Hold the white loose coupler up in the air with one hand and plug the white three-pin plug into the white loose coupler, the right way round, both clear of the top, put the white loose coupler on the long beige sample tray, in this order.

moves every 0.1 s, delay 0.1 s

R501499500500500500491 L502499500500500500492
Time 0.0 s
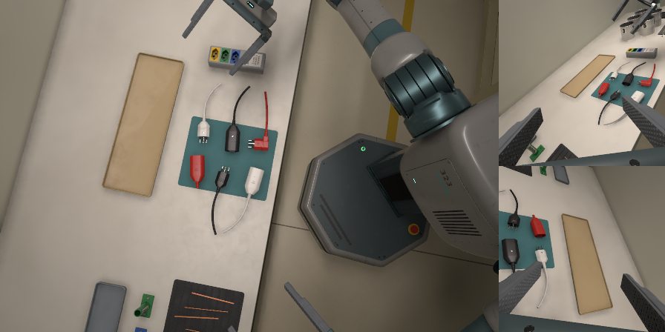C582 R474716348436561453424458549128e567740406 L503698206442543569581521555128e584740141

R501502498500499499500 L501504505500502500500
R499508495499496497485 L499513513499506499479
R497515491499493495500 L496525524498511497500
R495522487498491493485 L494536534497516495485
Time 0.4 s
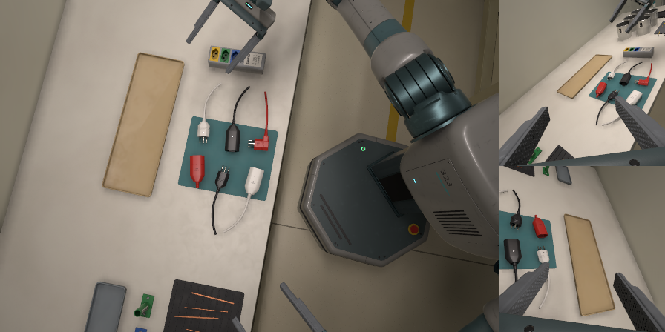C582 R474718347439562451422460547104e566740406 L502701209445544571583521551105e583741142

R494526485498489491500 L493543540497519495500
R494528484498488490484 L493545543497520495485
R494528485498488490500 L494546543497520495500e480508530
R494528485498488490485 L494546543496520494486e478506531
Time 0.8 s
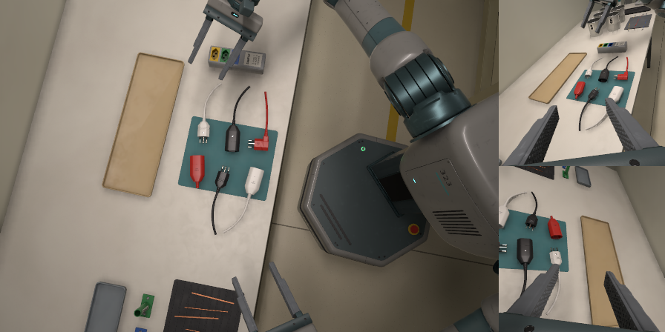C582 R471728342453566442412470537073e564738406 L500716223465549580594517530075e579744149

R495527485498488491500 L494546542496520494500e477503532
R495527485498488491489 L494545542496520495486e476500532
R495527484498488491500 L493544541496519495500e475497533
R494528484498488490493 L493545541496519495493e474495535
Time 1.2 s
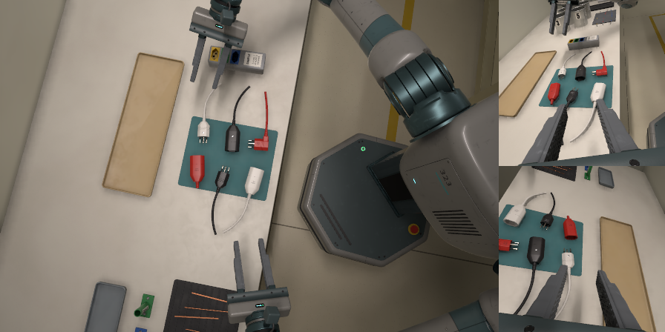C582 R469738337470569434405482524047e559735406 L497732238489554583599511506047e571746160

R495530484498488490500 L495545540496520495500e473492537
R496532484498488490500 L497546539496520495500e473490539
R498531485499490491500 L500541533496518495500
R499527486499491493500 L502534526497515496500
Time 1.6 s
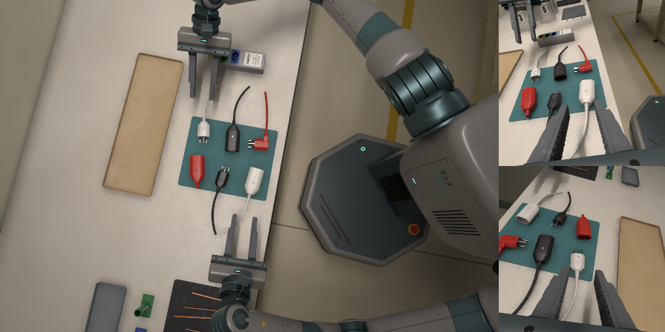C582 R467749331489570429401495510040e551731406 L495748252513558581598504481040e562744173

R500519490499494496500 L503522516498510497500e486489516
L503511508
hold
hold
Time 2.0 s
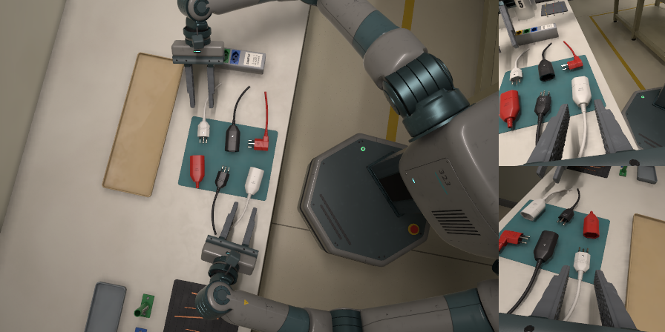C582 R466756328498569428400500503040e546729405 L496756258525559577595500470040e557740180

hold
hold
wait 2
R502497499
L502498499
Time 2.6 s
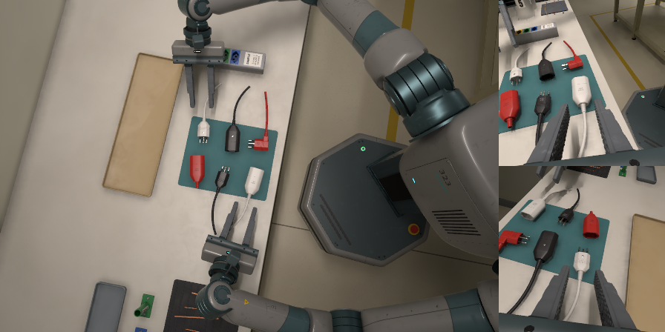C582 R466756328498569428400500503040e546729405 L496756258524559577595500470040e557740180

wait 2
L501499500
hold
R501500499500500500497 L501500501500500501496
R501506497 L503505504
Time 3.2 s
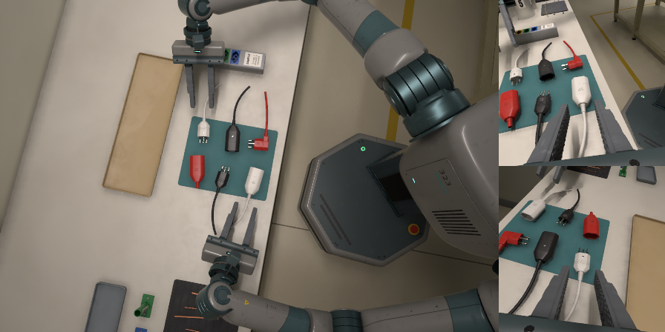C582 R466755328498569428400500503040e546729405 L496756258524559577595500470040e557740180

R501513493500500500493 L504512508500500500494
R501522489 L506521513499500500500
R501527487501500500497 L506525517499500500497
R501526488 L506525516
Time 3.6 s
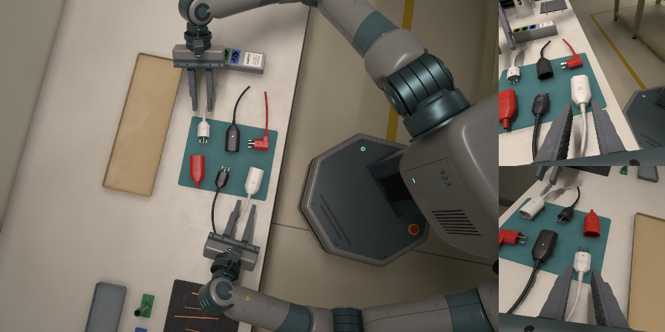C582 R466759326498569428400500503030e545730404 L497760260524559577595500470030e558742181

R501520491500500500500 L505520513
R501513494 L503513508500499501500
R501508496 L503508505
hold
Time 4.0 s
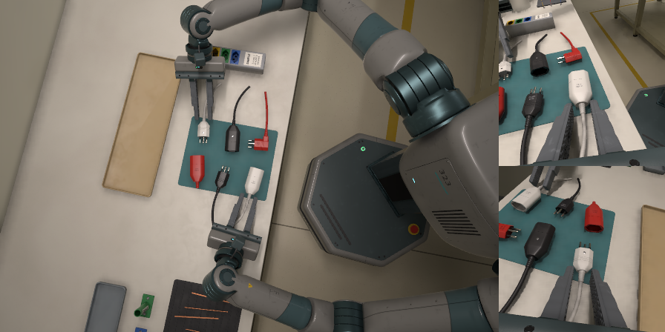C582 R466768323498570428400500503027e545733402 L498767265524560576595500470027e560746184

L502500500500500500500
hold
R502498500500500500473 L501499500500500500473
R502499500
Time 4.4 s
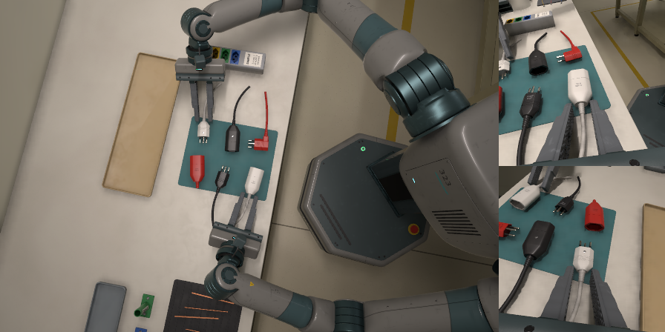C582 R466769322498569428400500503027e545733402 L498768265524560577596500470027e560747184

hold
hold
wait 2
R501490499500500499500 L501487499500500502500
R502479499500500497500 L500473500501500504500
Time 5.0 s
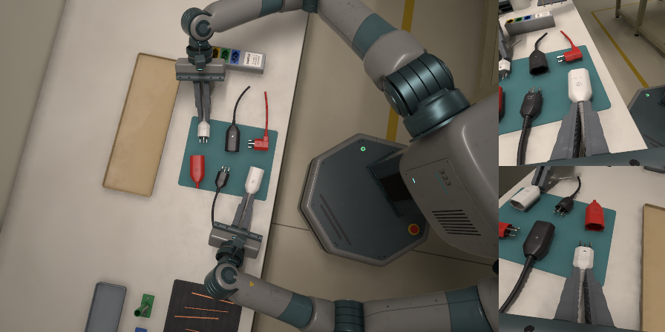C582 R466769322498569428400500503009e545733402 L498768266523560577596500471008e560747184

R503465500500500495500 L499460501501500510500
R506459501499500491500 L498457502502500515500e499494493
R509464501498499488500 L497466504503500519500
R512473502498499485500 L495476505503500522500
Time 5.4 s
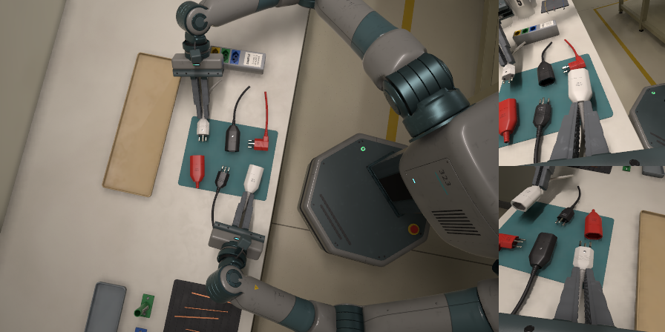C582 R466760322502569428400506503009e542728403 L497758266517561577595510471008e560745181

R514483503498499483500 L494485506503500523500
R514488503498499483500 L494488506503500524500
R514490503498499483500 L495488506503499524500
R514490503498499483500 L495488506503499524500
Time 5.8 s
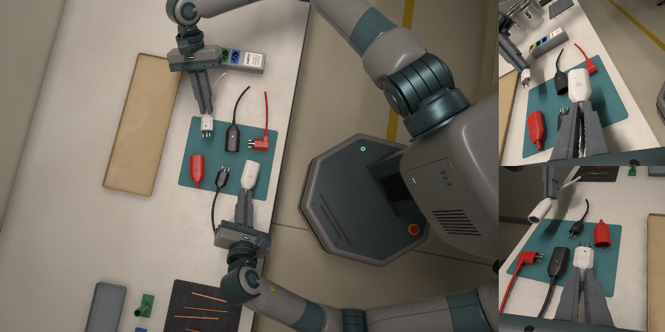C582 R470752323516565426403525502009e538722404 L495751268501561579589536472008e563747179

R515490503498499483500 L495488505503499523500
R515490503498499483500 L494487505503500523500
R515490503498499483500 L494487506503500524500e514517503
R514489504498499483500 L495486506503500524500
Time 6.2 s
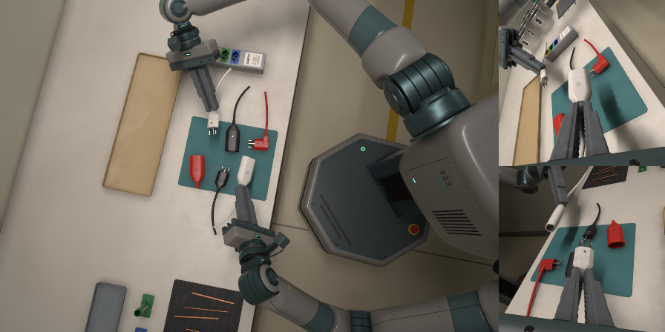C582 R475749324529559424410545500009e535718404 L493747270483556581575561474008e568752177

R514489503498499483500 L495486505503500524500
R514489503498499483500 L495486505503499524500
R514489503498499483500 L496486505504499524500
R514489503498499483500 L496486506503499524500
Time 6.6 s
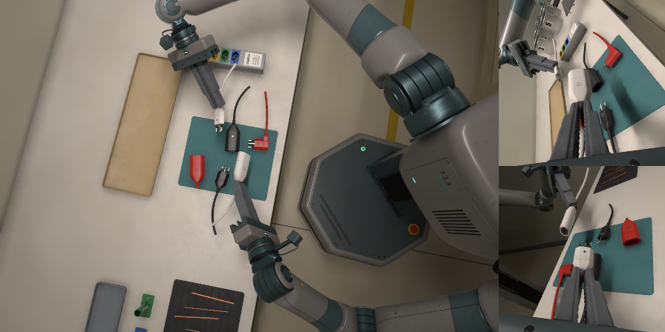C582 R479746325541549423422562497009e532716403 L491743272468546583555580477008e573758178

R514489504498499482500 L496485506503500524500
R514488504498499482500 L496485506503500524500
R513488503498499483500 L496485505503500524500
R513488503498499483500 L497485505503499524500e515517511
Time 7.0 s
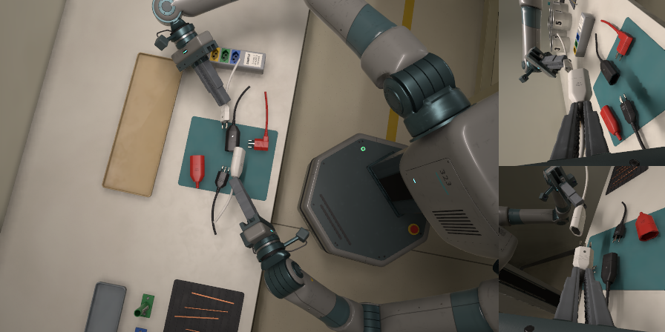C582 R483743326552537423437577495009e531715402 L489738274457531585529594480008e578764179

R513489503498499483500 L497485505503499524500
R513489502498499483500 L498485506503499524500
R511489497498499483500 L498486508503499524500
R508489491498499483500 L499488511503499523500
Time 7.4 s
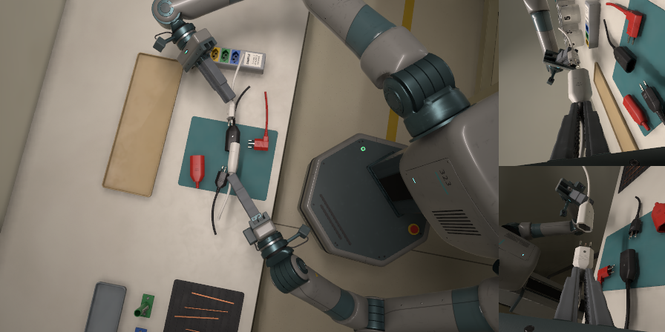C582 R487739327558523422454588492009e530716402 L487733276450514585501599484008e583769182

R505491487498499485500 L500492515503500520500
R503493486498499489500 L501496517502500516500
R502495490499500493500 L502498513502500510500
hold
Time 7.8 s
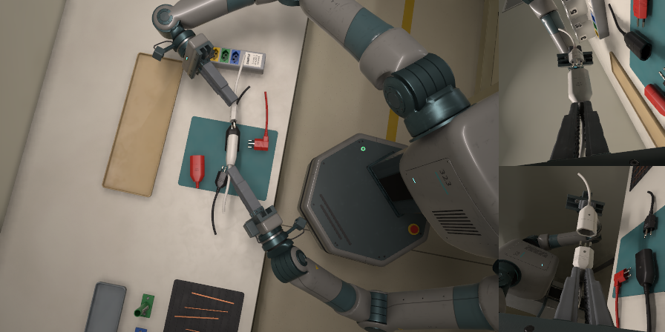C582 R489736324563510423471595489009e528720399 L487731281448499585477596487008e586772186

hold
hold
hold
hold
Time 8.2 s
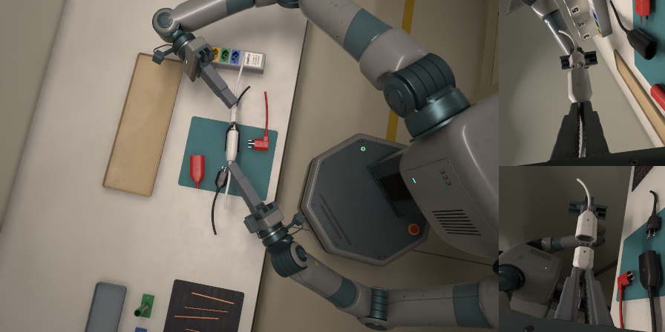C582 R489736323563508422474596489009e528721399 L487731283448496585473596488008e587773187

hold
R502499500
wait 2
R502499497499500499500
R502499494499500498500
R502498490499500498500
R502497488
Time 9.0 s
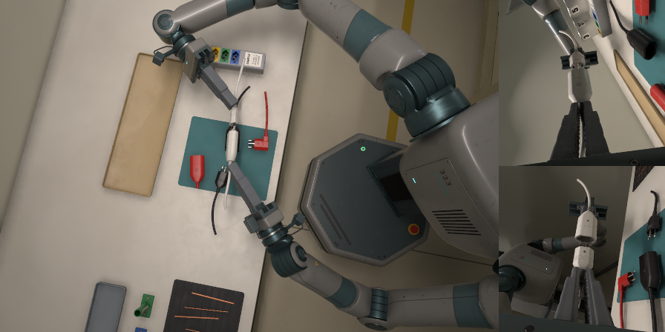C582 R489736322563506422475596488009e528721398 L487731283448496585473596488008e587773187

R501497487
R501497487
R501497488
R501497489
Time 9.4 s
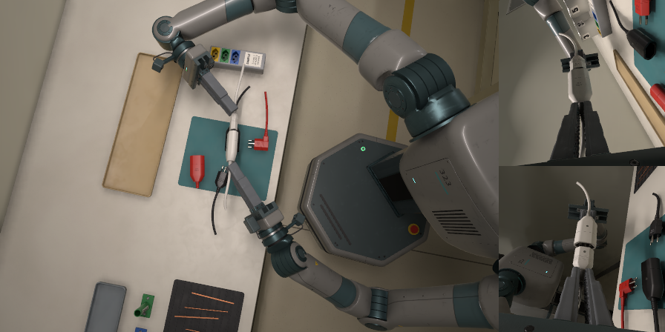C582 R489735317563506423476596488009e527723397 L487731283448496585473596488008e587773187

R501497488
R501497486
R501496484
R500496482
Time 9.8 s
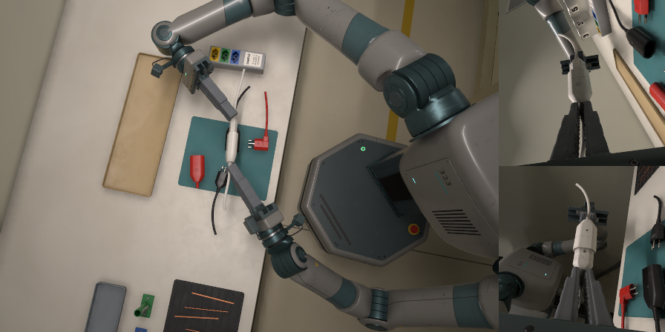C582 R489735314563506423476596488009e526724395 L487731282447496585473596488008e587773187

R500496481
R500496480
R501496481
R501496483
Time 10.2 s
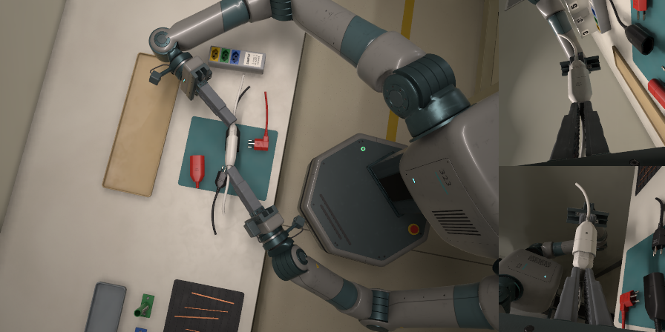C582 R488734309564507424476596488009e524726393 L486730280446495584473596488008e588773186

hold
R502497490
R502498497
R502499504
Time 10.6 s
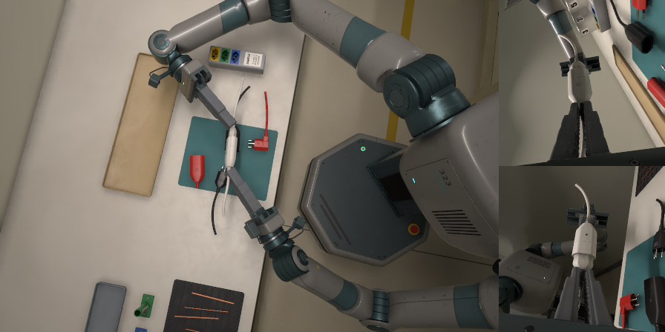C582 R488734308565507424476596488009e523727392 L486730279445495584473596488008e588774186

R503500510
R503501513
R502500510
R502500506
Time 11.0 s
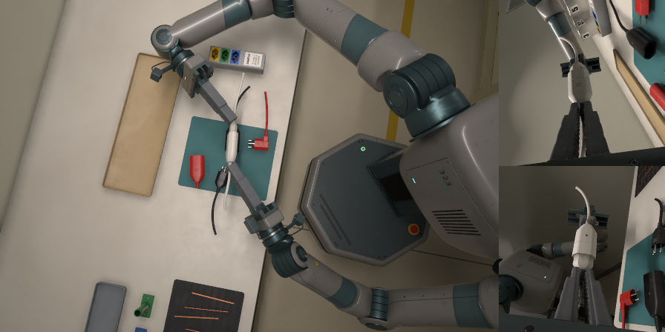C582 R489735312563506422476596488009e525725394 L487731283448496585473596488008e587773187

hold
hold
R502499502500499500500
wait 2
R501499501500500500500 L501498497500499500532
L501498498
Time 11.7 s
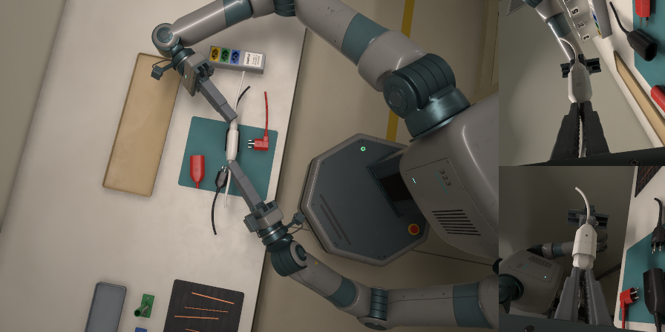C582 R489735312563505422476596487009e526725395 L487731283448496585473596488008e587773187

R501499500 L502499499500500500500
L503499499
R502499499 L507500494
R501499500499500501500 L513501486
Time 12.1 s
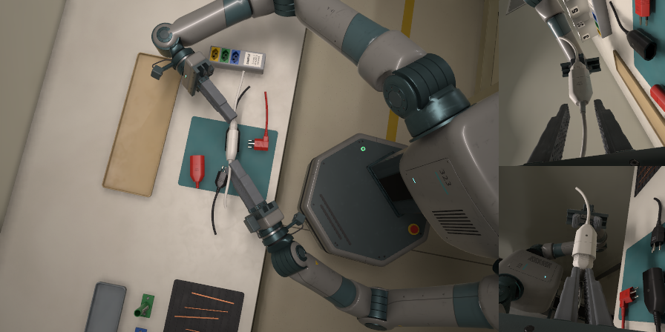C582 R489735312563506422476596488009e526725395 L487731283448496585474596488040e587773187

R496501501500501504500 L522501477e519506484
R489504503501502508500 L528500471
R480507506503503514500 L532497467
R473510509504503518500 L531495466
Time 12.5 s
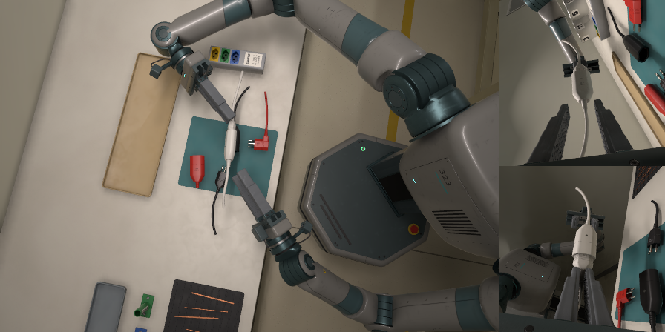C582 R487736313562508422472595488009e525724395 L493731276448496585474596488040e593775182

R469511510505503521500 L526493470
R468512510505504522500 L521493476
R467512510505504522500 L513495486
R466511511504504522500 L507497494
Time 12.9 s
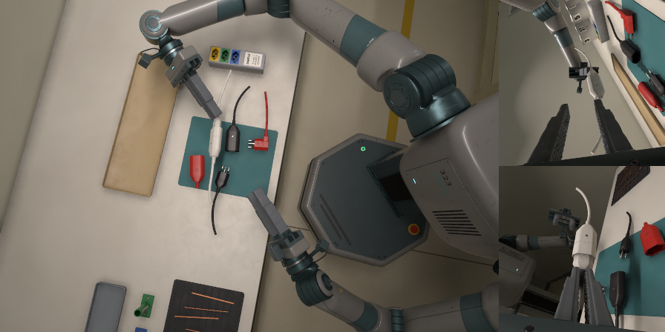C582 R476740316555526420451587495009e522722393 L502730265448496585474596488040e601776172

R466511511504504521500 L503498498
R466511511505504521500
R466511510505504522500
R466510511505504522500
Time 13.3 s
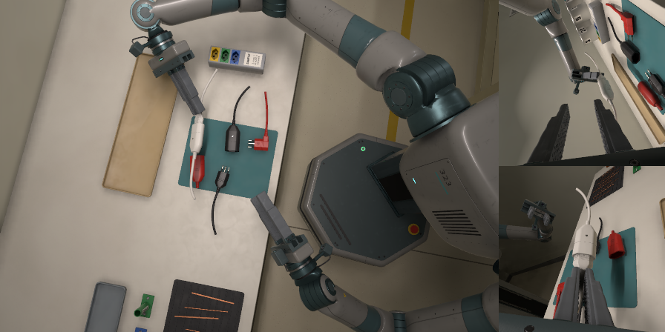C582 R464744321542543420430572502008e519720392 L503729264448496585474596488040e602775171

R466510511504504522500
R465510511504504522500
R465510511505504522500
R465509511505504522500
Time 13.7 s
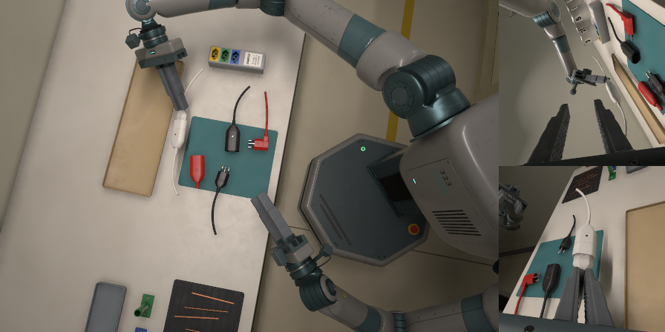C582 R452749325525557422414551509008e518718392 L503729264448496585473596488040e602775171

R465508511505504522500
R465508511504504522500
R465508512504504522500
R466510511504504521500
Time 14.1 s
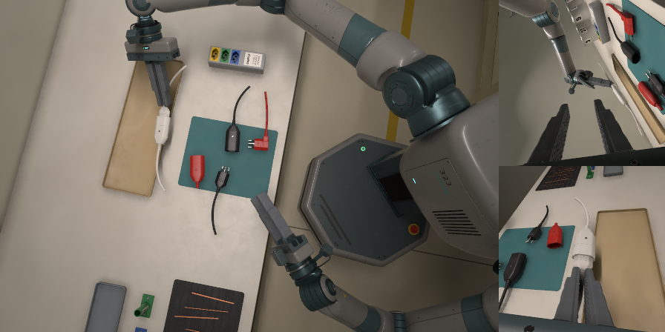C582 R439752329506566425405526516008e519718393 L503729264448496585473596488040e602775171

R470518509504504518500
R477527507503503515500
R487532504502502509500
R495531502
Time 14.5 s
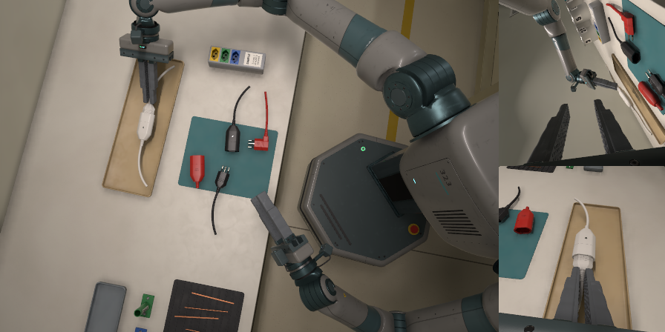C582 R428759332488569428402504520008e520720393 L503729264448496585473596488040e602775171

R500522500
R501513500
hold
hold
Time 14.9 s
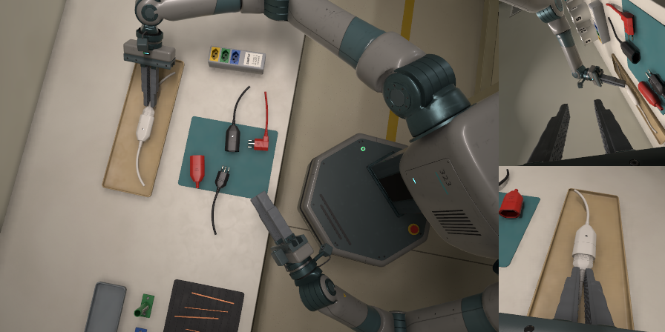C582 R426767333484569429402500521009e521725391 L503729264448496585473596488040e602775171

hold
R502500499500500500532
hold
hold
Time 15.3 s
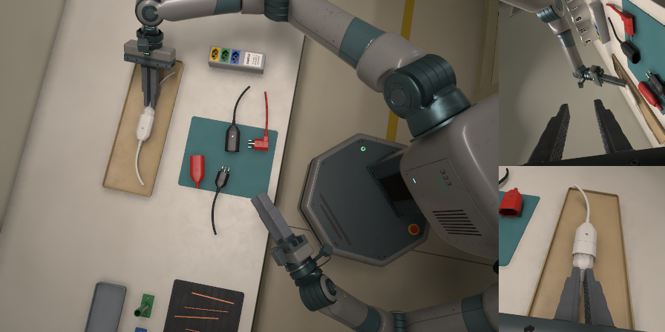C582 R426768333484569429402500521020e521725391 L503729264448496585473596488040e602775171

R501498500
R502497501
R502490506
R504481511
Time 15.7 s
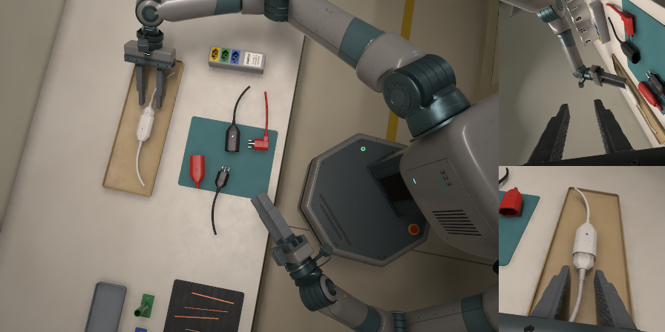C582 R426768333484568429402500521041e521725391 L503729264448496585473596488040e602775171

R505470519
R507462524
R507456527
R507456526
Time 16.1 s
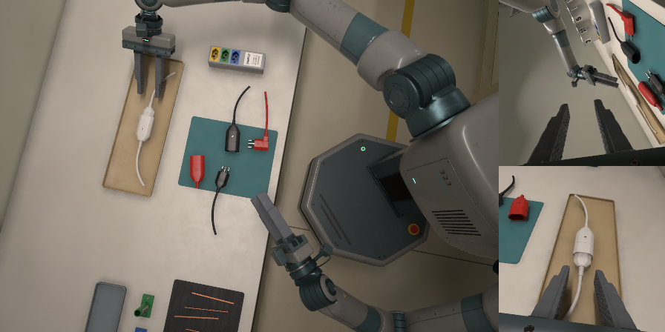C582 R428758340484569429402500522041e523720395 L503729264448496585473596488040e602775171

R507461522
R506469517
R504480510
hold
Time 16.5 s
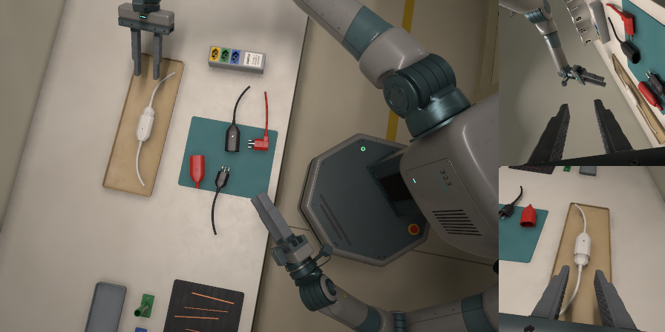C582 R429746347484569429402500522041e524711399 L503729264448496585473596488040e602775171

hold
R502498500
hold
hold
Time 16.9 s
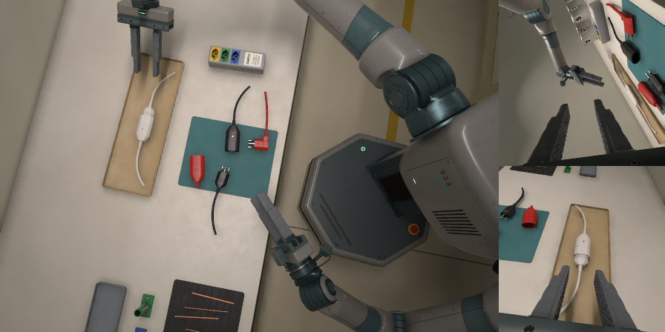C582 R429744348484569429402500521041e524710400 L503729264448496585474596488040e602775171

hold
hold
hold
hold
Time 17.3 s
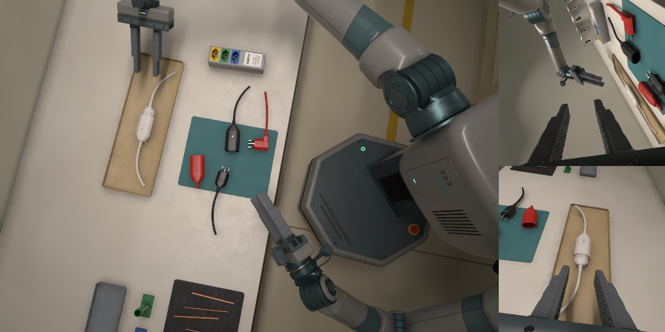C582 R430744348484569429402500521041e525710400 L503729264448496585473596488040e602775171

hold
hold
hold
hold
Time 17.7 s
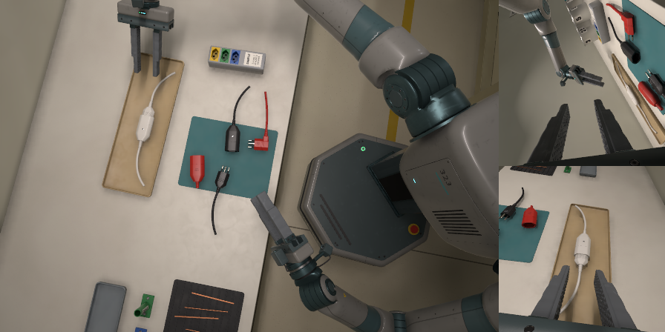C582 R430744348484569429402500521041e525710400 L503729264448496585473596488040e602775171

done
